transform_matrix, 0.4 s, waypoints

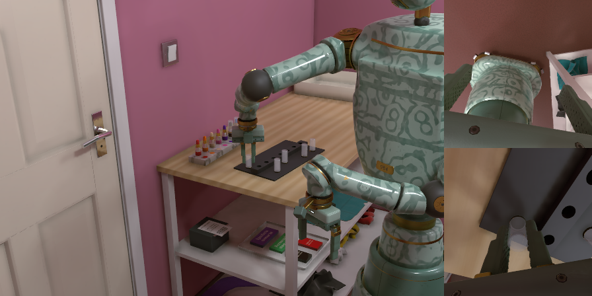R 228 -535 38, 0 1 -100, -83 56 1, 21. L 385 -5 17, 0 0 -100, 0 -100 0, 110. Base. Camera 1239 897 801, -49 -78 -38, -84 55 -4
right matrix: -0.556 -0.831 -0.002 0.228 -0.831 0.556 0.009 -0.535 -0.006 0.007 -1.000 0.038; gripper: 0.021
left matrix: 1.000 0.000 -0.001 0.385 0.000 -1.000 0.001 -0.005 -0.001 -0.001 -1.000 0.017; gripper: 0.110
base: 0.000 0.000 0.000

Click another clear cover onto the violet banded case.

right matrix: -0.556 -0.831 -0.009 0.225 -0.831 0.556 0.004 -0.548 0.001 0.010 -1.000 0.094; gripper: 0.000
base: 0.000 0.000 0.001
